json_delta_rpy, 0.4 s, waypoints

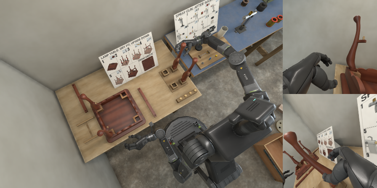R 637 -144 170, -44 85 -30, 87 48 7, 52, tips 15 14 124, 24 80 126, 6 80 125, -10 40 66, -21 39 60. L 283 515 74, 53 72 -44, 48 -69 -55, 54, tips 15 -12 125, 24 -81 126, 6 -82 126, -10 -40 66, -21 -39 60. Base. Camera 218 447 1181, 27 -16 -95, -51 -86 0

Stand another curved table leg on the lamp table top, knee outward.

{"right": {"position": {"x": -20.5, "y": 33.9, "z": -11.4}, "rotation": {"roll": 0.1, "pitch": 0.5, "yaw": 0.8}, "thumb": {"thumb_x": 0.1, "thumb_y": -0.2, "thumb_z": 0.0}, "index": {"index_x": 0.1, "index_y": -0.5, "index_z": 0.0}, "middle": {"middle_x": 0.0, "middle_y": -0.2, "middle_z": 0.2}, "ring": {"ring_x": -0.1, "ring_y": 0.1, "ring_z": 0.3}, "little": {"little_x": 0.3, "little_y": 0.0, "little_z": 0.5}}, "left": {"position": {"x": -0.3, "y": -0.2, "z": 0.3}, "rotation": {"roll": 0.0, "pitch": -0.1, "yaw": 0.0}, "grip": 0.57, "thumb": {"thumb_x": 0.1, "thumb_y": -0.1, "thumb_z": 0.0}, "index": {"index_x": 0.0, "index_y": -0.2, "index_z": 0.0}, "middle": {"middle_x": 0.0, "middle_y": -0.1, "middle_z": 0.0}, "ring": {"ring_x": 0.0, "ring_y": 0.0, "ring_z": -0.1}, "little": {"little_x": 0.2, "little_y": 0.1, "little_z": 0.1}}}
